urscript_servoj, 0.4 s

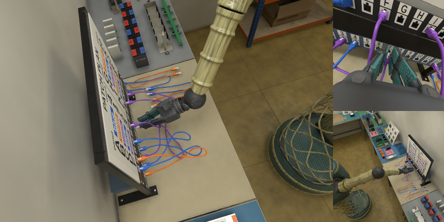R joints 123 28 15 96 7 44 148, 986 -379 948, 93 -17 -33, -19 -98 -1, 12. Torso joints 620. Base. Camera 981 39 1757, -11 -46 -88, -89 43 -12
servoj([2.1464, 0.4807, 0.2582, 1.6715, 0.1178, 0.7622, 2.5859])
rq_move(227)
set_torso([0.620])
set_base([0.000, 0.000, 0.0000])

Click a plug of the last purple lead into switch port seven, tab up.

servoj([2.1338, 0.4768, 0.2645, 1.6405, 0.1211, 0.7425, 2.5821])
rq_move(255)
set_base([0.000, 0.000, 0.0001])
